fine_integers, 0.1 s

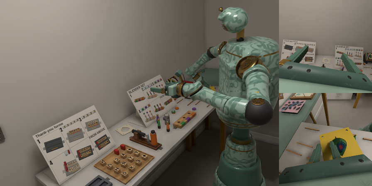R 98 -664 86, -72 9 -69, 12 99 0, 30. L 466 193 434, 79 -60 -7, -61 -79 -11, 110. Base. Camera 393 1269 837, 16 -92 -37, -98 -12 -12
9837,-66395,8550,-1338,-23330,-615,2987,46587,19271,43407,19182,-7696,18563,11000,0,0,0

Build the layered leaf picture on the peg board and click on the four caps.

10429,-66241,8516,-3270,-23172,-1439,2753,46557,19287,43423,19173,-7694,18572,11000,5,2,1
